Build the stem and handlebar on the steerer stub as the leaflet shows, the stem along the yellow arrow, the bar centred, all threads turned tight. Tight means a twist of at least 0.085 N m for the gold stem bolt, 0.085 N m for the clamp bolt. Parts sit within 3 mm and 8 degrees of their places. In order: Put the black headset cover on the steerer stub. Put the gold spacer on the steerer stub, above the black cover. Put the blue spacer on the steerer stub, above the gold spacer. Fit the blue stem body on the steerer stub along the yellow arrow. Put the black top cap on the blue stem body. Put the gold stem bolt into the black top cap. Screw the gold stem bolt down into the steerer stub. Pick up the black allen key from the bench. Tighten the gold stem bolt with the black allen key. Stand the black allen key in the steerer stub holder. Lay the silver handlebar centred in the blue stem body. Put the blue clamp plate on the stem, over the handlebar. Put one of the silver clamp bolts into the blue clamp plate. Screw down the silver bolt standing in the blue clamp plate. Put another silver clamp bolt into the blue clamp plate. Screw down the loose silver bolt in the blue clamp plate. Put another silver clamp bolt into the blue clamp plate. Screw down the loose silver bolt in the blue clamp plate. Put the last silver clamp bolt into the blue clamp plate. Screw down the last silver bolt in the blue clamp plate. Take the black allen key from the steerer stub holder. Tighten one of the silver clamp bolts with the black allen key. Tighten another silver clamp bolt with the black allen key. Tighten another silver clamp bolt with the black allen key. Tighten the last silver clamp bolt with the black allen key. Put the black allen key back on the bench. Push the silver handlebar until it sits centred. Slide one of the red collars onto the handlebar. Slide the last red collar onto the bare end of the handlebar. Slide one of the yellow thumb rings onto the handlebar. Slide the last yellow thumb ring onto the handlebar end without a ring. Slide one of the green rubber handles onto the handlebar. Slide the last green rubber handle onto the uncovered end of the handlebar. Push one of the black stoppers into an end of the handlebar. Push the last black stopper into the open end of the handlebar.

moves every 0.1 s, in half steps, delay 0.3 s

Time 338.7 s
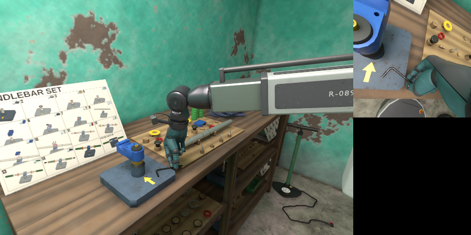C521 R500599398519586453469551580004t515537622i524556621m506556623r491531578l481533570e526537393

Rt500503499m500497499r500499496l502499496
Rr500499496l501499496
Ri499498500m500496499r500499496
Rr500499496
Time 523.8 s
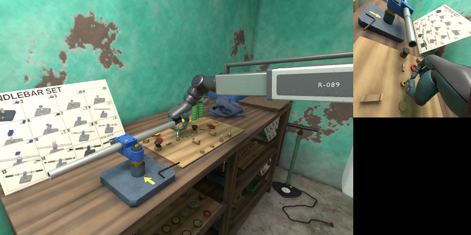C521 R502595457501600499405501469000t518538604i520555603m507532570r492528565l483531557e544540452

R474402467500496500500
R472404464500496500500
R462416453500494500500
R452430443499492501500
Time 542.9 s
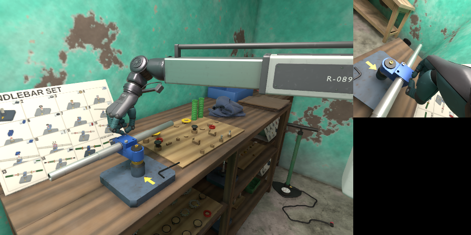C521 R458574403501600499440500420000t517537605i519558603m507536586r492532578l482532570e494522417

R501500504500508500500t500506498i500498499m500499497r500499497l501500498
R501500504500546500500t500507497i500497498m500498496r500499496l501499496
R503500503500588500500t500505498m500498496r500499496
R504500502500606500500i501496498m500498496r500499496l501499496
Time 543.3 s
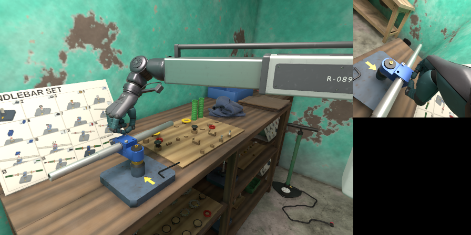C521 R458574403501600499440500420000t518536604i520554602m507536586r492532578l482532570e495522417

R504500502501610501500m500498496r500499496l502500496
R504502502501610501500m500499496r500499496
R504502499501610501500t501505497i501495497m500499496r500499496l501500496
R504502499503610500500m500499496r500499496l500499496
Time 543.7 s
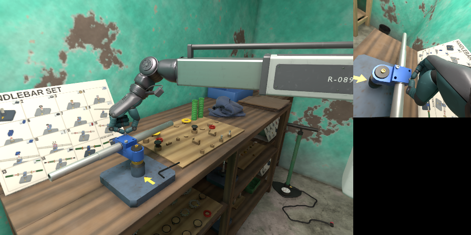C521 R459574403502600499404501473000t517538604i520555603m507534581r492530573l483531565e508522403

R501502499503610500500m500499496r500499496
R501502499503610500500m500499496r500499496l500500497
R499502499503610500500m500500496r500500496
R499502499501610499500
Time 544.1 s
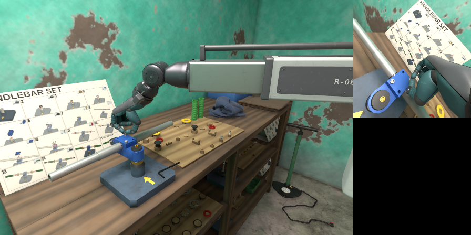C521 R460574403502600498415502553000t518538604i520555603m507532576r492529569l483530560e508522384

R499502501501610499500m500500497r500500497
R499502501503612497500
R499502501502612496500
R496502501500610497500
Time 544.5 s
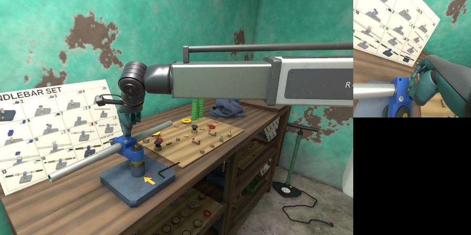C521 R460574402500600498482502598000t517538604i520555603m507532572r492529565l483531557e491522372

R497500503500602497500t501503498i500497498m500501499
R498500504500564497500t501501499i500499499m500501500r500500499
Rt500499500i500501500m500500501r500500501
R501500504499504499500m500499501r500500501
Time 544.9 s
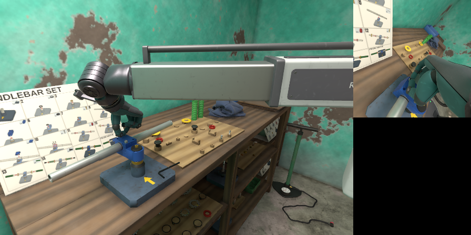C521 R460574402500600499561500580000t517538604i520555603m507532571r492529565l483531557e469522375

Rt500498500i500501500r500500499
Ri500501500r500500499
Rt501496502i500503501
R500500503t500496500i499505501m500501502r500500502l500500502
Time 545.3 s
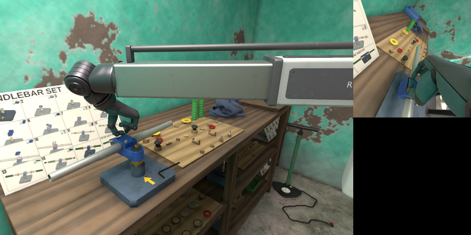C521 R460574402501600500574500567000t517537604i520555603m507532571r493529566l483531557e466522377

Rt500498500i499505501m500502509r499500505l500499505
Rt500500499r499502509l500501508
R501500501500492500500m499503509l500501506
R503500503499454501500m499503508r499502506l500501504
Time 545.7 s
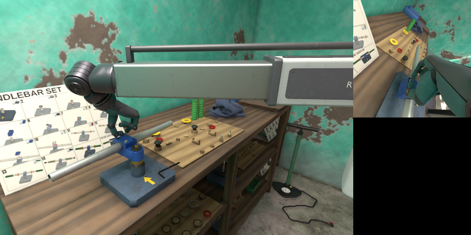C521 R460574402501600499574499567000t517533604i519559604m507532572r493528566l483531558e466522377

R501500504499414501500l500500502
R503498503500394500500m500501503r500501503l500500502
R503498503500390500500m500501502l499501505
R501498504500390503500
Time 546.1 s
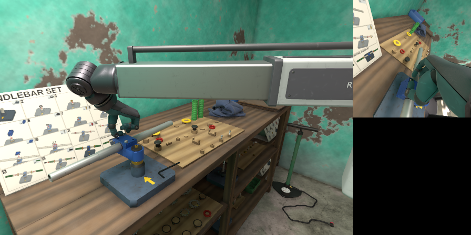C521 R460575402501600499557501582000t517534604i519562604m506535584r491531575l483531565e474522374

R500500506500390503500r500500501
R501500504500390503500
R501498504500388503500
R498498504497388503500
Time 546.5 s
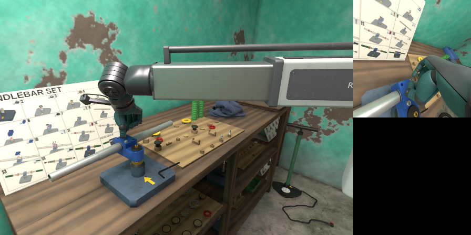C521 R460575403502600499488502599000t517534604i519562604m506536586r492531577l482532569e491522373

R498498504497390503500
R498496504498392504500
R498496504497390503500
R497498506497390503500
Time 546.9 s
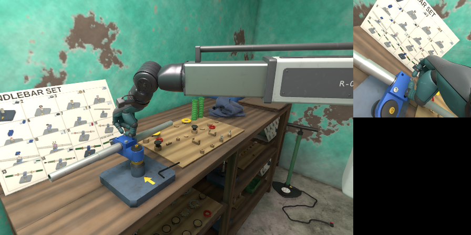C521 R459575403503600499412503548000t517534604i519562604m506536586r492531578l482532570e509522389

R496498504497390503500
R497498503496390501500
R499498501494396500500
R500498503496436501500
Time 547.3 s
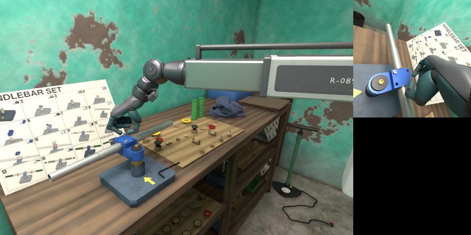C521 R459575403502600501405502468000t517534604i519562604m506536586r492531578l482532570e505522408

R500496503497478500500
hold
hold
Rt500502500i500499500
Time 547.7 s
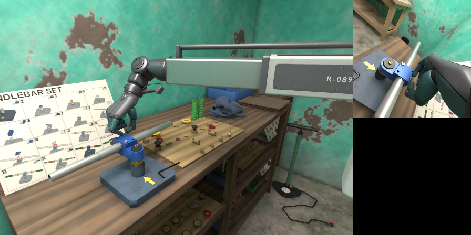C521 R458574403500600500440500420000t517534604i519562604m506536586r492531578l482532570e495522417

Rt500505500i500496499
R501500501
Ri500496499
Rt500502500i500496499
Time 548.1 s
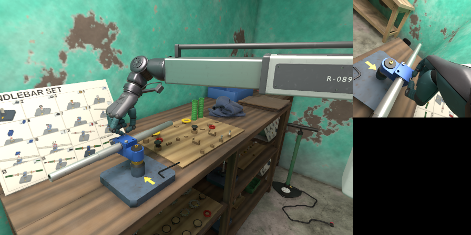C521 R458574403501600499440500420000t517535604i519560604m506536586r492531578l482532570e495522417

Rt500498500i500496499
Rt500496500i500498500
Rt500501498i500498499m500500499r500500499l501500500
Rt501505498i501496498m500498496r500499496l501500497
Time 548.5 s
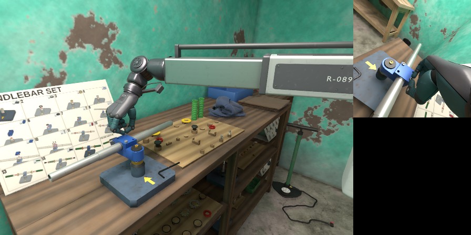C521 R458574403501600499440500420000t517538604i519556603m506536586r492531578l482532570e495522417

Rt501506498l502499496
R501500501500506500500m500498496r500499496
R503502503500546500500t501505498i501495497m500498496r500499496l502500496
R503502503500588500500m500499496r500499496l501500496
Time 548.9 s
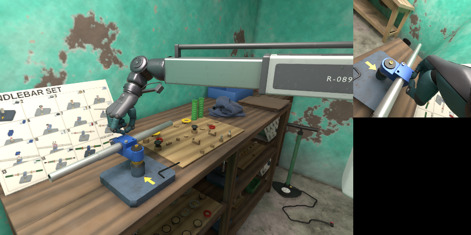C521 R458574403501600499440500420000t517538603i520555603m506535583r492531576l482532567e495522417

R503502503500606500500m501499496r500499496
R504502502500610500500m501499496r500499496l501499496
R504502502501610501500m500499496r500499496l501500496
R504502502503610500500m500499496r500499496
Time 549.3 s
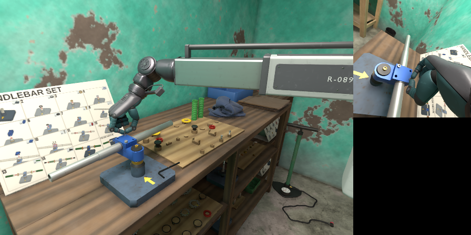C521 R459574403502600499407501463000t517538604i520555603m506533579r492530572l483531563e505522408

R503502500503610500500i500496498m500499496r500499496l500500498
R501502499503610500500m500500496r500500496l500500498
R501502499503610500500
R500502500503610500500
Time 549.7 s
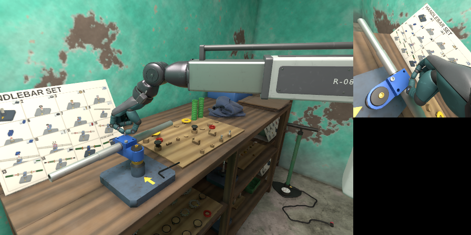C521 R460575403502600498406503535000t518538604i520555603m507532575r492528568l484531559e510522393

R500502500503610500500m500500498r500500497
R499502501501610499500
R499502501501610499500
R499502501501610499500
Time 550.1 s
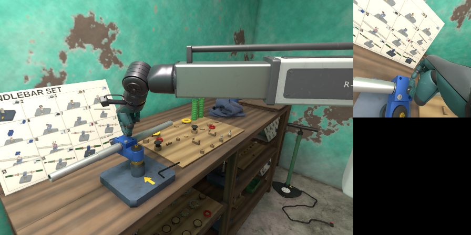C521 R460575403501600498472502596000t517538604i519555603m507532571r492528565l483531557e496522374

R497502503500610497500
R497502503499604496500t501504498i501497498
R497502503500564497500t500501499i500499499r500500499
R498500504500522497500t500499500i500501500r500500501
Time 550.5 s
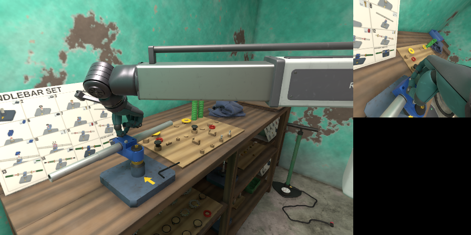C521 R460575402500600499552501585000t517538604i519555603m507532570r492528564l483531556e474522373

Rr499500500
Rt501498500r500500499
Ri500502500r500500499
Rt500496501i499503501
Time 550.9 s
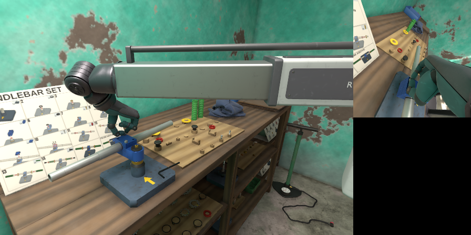C521 R460574402501600500574499567000t517538604i519555603m507532570r492528565l483531556e466522377

Ri499506501m500500503r500501504l500500502
Rt500498500m500502511r499501505l499500508
Rm500501508l499500507
R500500503500494500500r499502508l499501509
R501500504499454501500m499501506
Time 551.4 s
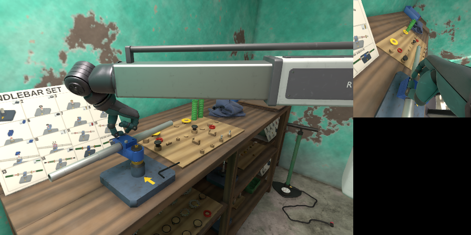C521 R460575402501600499574499567000t517534604i519560604m507532572r492529567l483531558e466522377

R504500504499412501500r500502506l500502504
R506500503500394500500l500501502
R503500503500390500500m500501503l500501502
R503498506500390503500m500501502l500500503
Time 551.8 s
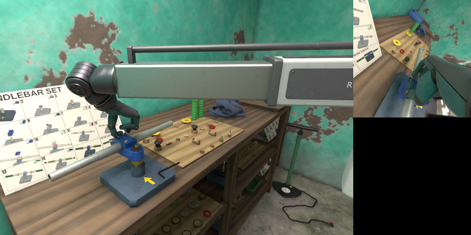C521 R460575402501600499556500583000t517534604i518562604m506534581r491531576l482531567e474522373

R503498506500390503500m500501502
R501498504500390503500m500502502
R500498506498390504500
R498498507497388503500
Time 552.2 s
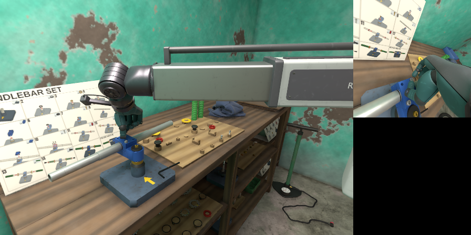C521 R460575403502600499478502597000t517534604i518562604m506535585r492531578l482532570e496522374

R497498508497390503500
R497498508498390504500
R496498507498390504500
R494498505497390503500
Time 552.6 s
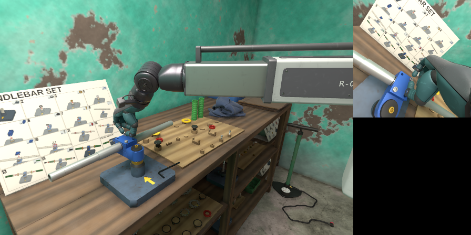C521 R460575403503600499412503548001t517534604i518562604m506536587r492532578l482532570e509522389

R494498503496390501500
R496496501496390501500
R496496501496398501500
R497498503496436501500
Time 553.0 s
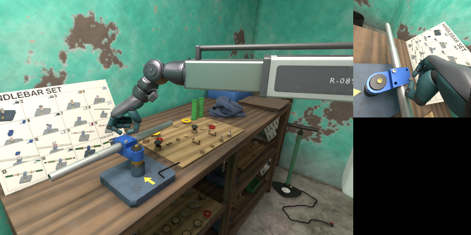C521 R459575404502600500403502478001t517534604i518562604m506536587r492532578l482532570e507522404

R499498501497476500500
hold
hold
R503500500
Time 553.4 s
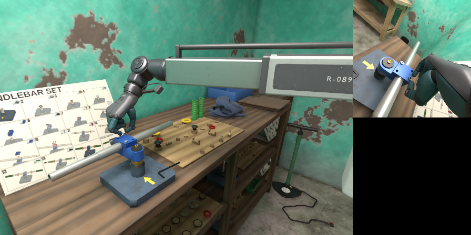C521 R458575404500600500439500421001t517534604i518562604m506536587r492532578l482532570e495522417

R504500496t500502500i500499500
Rt500505500i500496500
hold
Ri501496499
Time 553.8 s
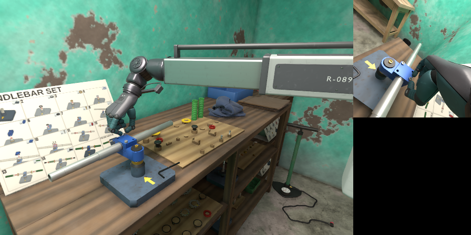C521 R458575403500600499440499420001t517534604i518562604m506536587r492532578l482532570e494522418

Rt500498500i501495499
Ri501495499
Ri500496499
Rt500502499i500499499r500500499
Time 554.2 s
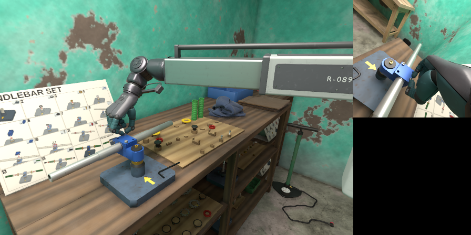C521 R458574403500600499440499420000t517537604i519557604m506536587r492532578l482532570e494522417

Rt501505498i501498498m500499496r500499496l501500497
Rm500498496l502499496
R501500501500508500500t500505498i500497498m500498496r500499496
R503500503500546500500t500505498i500496498m500498496r500499496l501499496
R503500503500588500500m500498496r500499496l501499496
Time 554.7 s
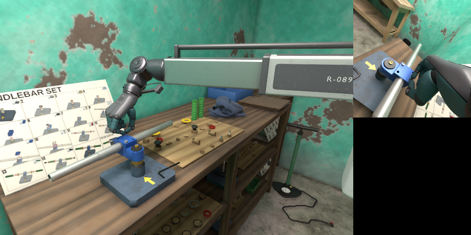C521 R458574403500600499440499420000t518537604i520554602m506536585r492531576l482532569e494522417

R504500502500606500500m500499496r500499496
R504502502500610500500i501495497m500499496r500499496l501500496
R504502502501610499500m500499496r500499496
R503502500503610500500m500499496r500499496l501500497
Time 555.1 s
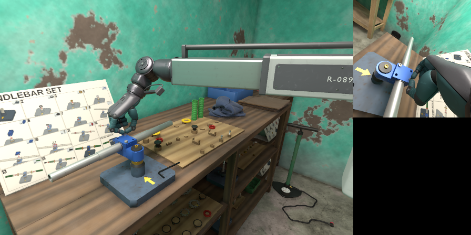C521 R458574403501600499411501454000t517538604i519555603m506533580r492530572l483530564e505522408

R503502500503610500500m500499496r500499496l501500497
R501502499501610501500m500499496r500500496
R501502499503610500500
R501502499503610500500m500500497r500500497l500501499
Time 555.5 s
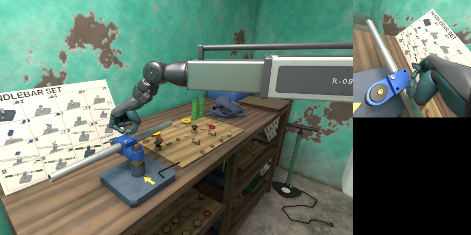C521 R459575403502600498406503535000t517538604i519555603m507532575r492529568l483530560e509522388

R500502500503610500500
R499502499503610497500
R497502500502610496500
R497502500501610499500
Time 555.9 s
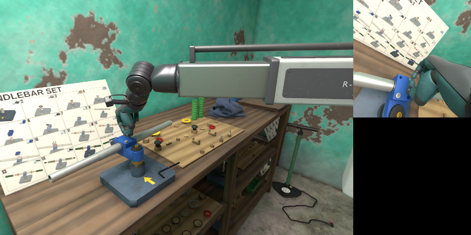C521 R460575403500600498463502593000t517538604i519555603m507532571r492529565l483531557e496522374

R497502503501610499500
R497502503500604497500t501503498i501496498
R498500504500564497500t500501499i500499499
R498500504499522499500t500499500i500501500r500500501
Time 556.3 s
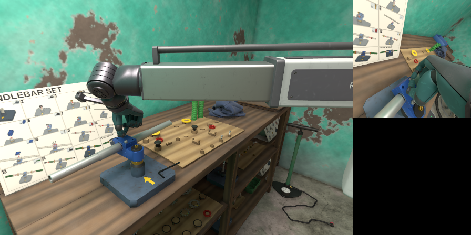C521 R460575402500600499543501590000t517538604i519555603m507532571r492528564l483531557e474522373

Rr500500501
Rt500498500i500501500r500500499
R500500503499500499500r500500499
Rt500496501i499503501
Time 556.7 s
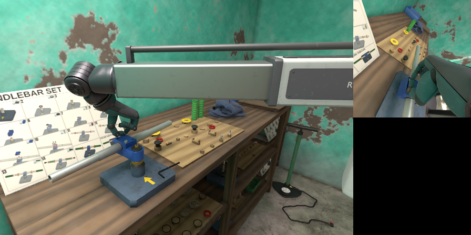C521 R460575401501600500574500567000t516538604i519555603m507532571r492528564l483531557e466522377

Rt501496500i499506501m500502505r500500504l500499505
Rt501498500i499505501m500501506r499502509l500499507
Rt501500500m500503512l500500506
R503500503500492500500r499501505l500501504
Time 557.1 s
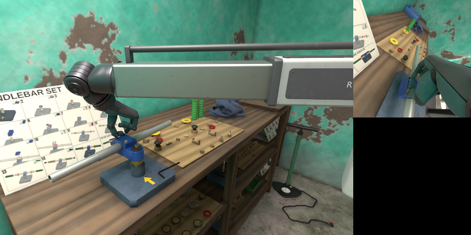C521 R459575402501600499575500567000t516535604i519557603m507532571r492528565l483531557e466522377

R501500504500454500500m500502506r499501505l499502508
R501500504499414501500m500501503r500501503l500501504
R503500503499394501500m499501503r500501503
R503498503501390501500l500501502
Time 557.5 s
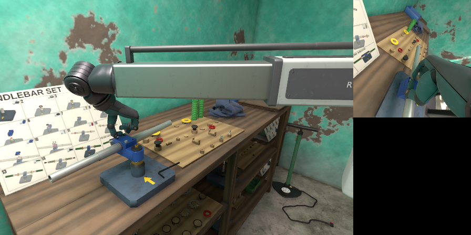C521 R459575402501600499570500572000t517534604i518561604m507535582r491530574l483531564e469522375

R501498504501390501500m500501503
R501498504500390503500m500501502
R501500504498388504500l500500502
R500498506500388503500
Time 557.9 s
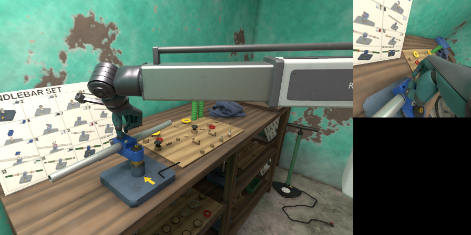C521 R460575402502600499498501600000t517534604i518562604m506536585r491531577l482532568e490522372

R500498506500390503500
R498498504497392503500
R498498504497390503500
R498498504497390503500
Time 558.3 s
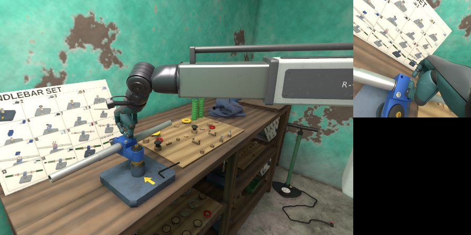C521 R459575403503600500424502565000t517534604i518562604m506536587r491531578l482532570e507522384

R498498504497390503500
R497496503496390501500
R497496503496390501500
R497498503496396501500
